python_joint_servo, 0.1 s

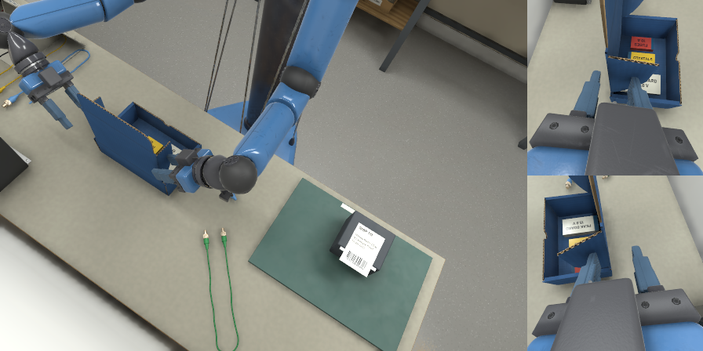R joints 9 25 74 54 -100 -98, 589 -112 986, 3 80 -60, 99 8 15, 48. L joints 12 11 93 53 -96 -89, 540 131 978, 20 -77 -61, -98 -12 -16, 42. Torso joints 757. Base. Camera 758 468 1754, -41 -18 -89, -62 77 13
right.servo_j([0.148, 0.438, 1.287, 0.938, -1.750, -1.702])
right.gripper.move(0.048)
left.servo_j([0.205, 0.198, 1.619, 0.926, -1.684, -1.554])
left.gripper.move(0.042)
torso.move(0.757)
base.move(0.000, 0.000, 0.000)

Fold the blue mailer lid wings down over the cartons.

right.servo_j([0.147, 0.435, 1.292, 0.941, -1.747, -1.695])
left.servo_j([0.168, 0.235, 1.570, 0.919, -1.711, -1.534])
left.gripper.move(0.036)
